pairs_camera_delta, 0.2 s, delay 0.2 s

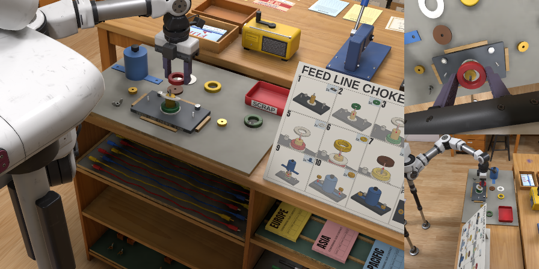R -67 -159 1492, -1 78 63, 86 32 -39, 51. Base. Camera 929, 2 -78 -62

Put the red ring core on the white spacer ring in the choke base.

position x=-21 y=+35 z=+6 rotation rx=-0.4 ry=+0.0 rz=+0.1 grip=-12 | base forward=+0 left=+0 turn_left=+0.0
